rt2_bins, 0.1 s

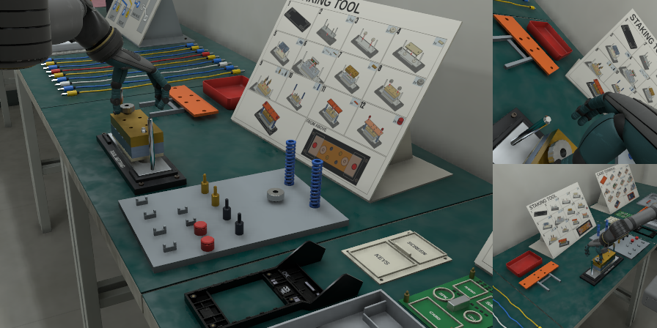R 458 101 87, 1 0 -100, 100 -1 1, 64, tips 13 -1 105, 18 76 105, 3 77 105. Base. Camera 176 -869 434, 42 81 -42, 89 -46 1

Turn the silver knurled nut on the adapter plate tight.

0 130 132 128 128 128 128 59 128 128 128 128 128 128 128 128 128 128 128 128
